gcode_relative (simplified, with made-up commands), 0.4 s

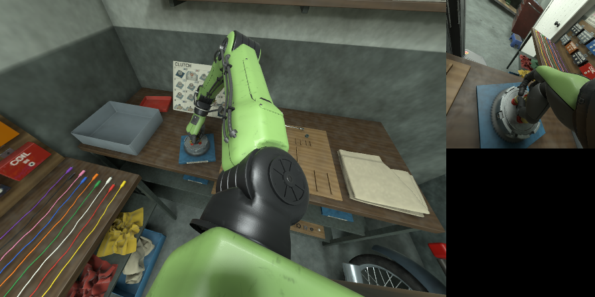R 393 -472 94, 1 -4 -100, 20 98 -4, 0, tips 15 36 106, 22 56 108, 6 44 69, -10 42 61. Base. Head -66 52. Camera 80 -68 661, 25 -56 -79, -91 -41 0

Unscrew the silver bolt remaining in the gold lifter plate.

M100 (thumb) -5.9 -5.7 2.4
M100 (index) 3.4 4.4 2.4
M100 (middle) 0.0 -0.1 1.4
